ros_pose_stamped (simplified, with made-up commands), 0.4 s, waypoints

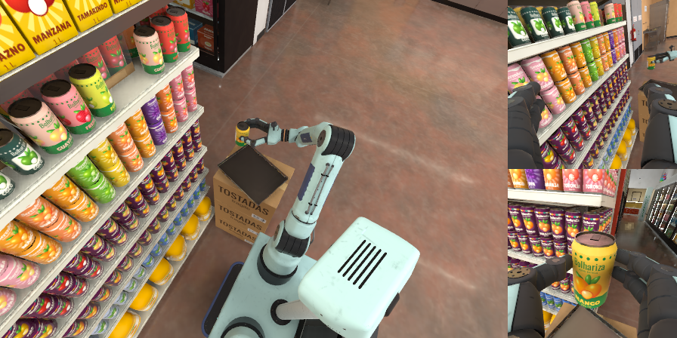R 455 -592 1154, 94 28 -17, 29 -96 0, 57, tips 0 -39 176, 15 41 178, -15 41 178. L 411 325 1431, 61 -78 -14, -79 -59 -19, 152, tips 0 92 177, 15 -91 178, -15 -91 178. Camera 168 130 2042, 15 -52 -84, -89 -44 11
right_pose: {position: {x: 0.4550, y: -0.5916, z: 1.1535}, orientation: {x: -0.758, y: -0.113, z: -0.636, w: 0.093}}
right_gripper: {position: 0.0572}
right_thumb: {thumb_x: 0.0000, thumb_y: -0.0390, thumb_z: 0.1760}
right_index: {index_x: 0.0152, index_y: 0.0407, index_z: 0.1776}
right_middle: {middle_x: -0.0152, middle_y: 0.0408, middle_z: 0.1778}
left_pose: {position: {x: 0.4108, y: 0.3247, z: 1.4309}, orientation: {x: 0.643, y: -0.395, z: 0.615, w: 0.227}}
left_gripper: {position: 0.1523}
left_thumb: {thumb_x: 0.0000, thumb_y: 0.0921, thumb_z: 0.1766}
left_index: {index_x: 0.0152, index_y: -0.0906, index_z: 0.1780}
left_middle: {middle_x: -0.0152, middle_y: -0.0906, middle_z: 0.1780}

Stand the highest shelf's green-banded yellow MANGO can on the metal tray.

right_pose: {position: {x: 0.4475, y: -0.6165, z: 0.9979}, orientation: {x: -0.761, y: -0.100, z: -0.636, w: 0.086}}
right_gripper: {position: 0.0428}
right_thumb: {thumb_x: 0.0000, thumb_y: -0.0101, thumb_z: 0.1666}
right_index: {index_x: 0.0152, index_y: 0.0147, index_z: 0.1716}
right_middle: {middle_x: -0.0152, middle_y: 0.0158, middle_z: 0.1718}
left_pose: {position: {x: 0.4108, y: 0.3247, z: 1.4310}, orientation: {x: 0.643, y: -0.395, z: 0.615, w: 0.227}}
